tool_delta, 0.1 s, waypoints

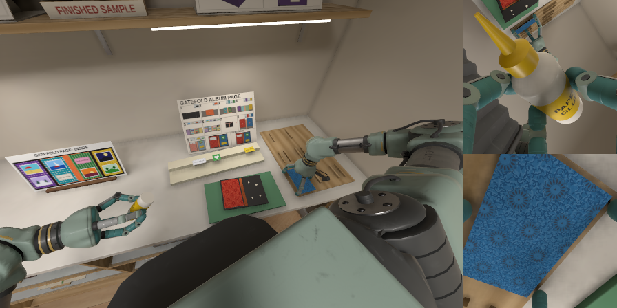R 329 665 407, -1 100 0, -96 -1 -27, 131, tips 0 -74 147, 64 36 146, -64 37 146. L -254 429 164, 80 34 48, -48 -12 87, 35, tips 0 34 146, 18 -11 144, -17 -13 144. Base. Head -29 49. Camera 685, 0 75 66, 100 0 0

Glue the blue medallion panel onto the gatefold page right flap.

R500500500500500500481t500513500i489494500m512494500 L500500500500500500485t500471487i496516494m506520492 B500500500 E501500
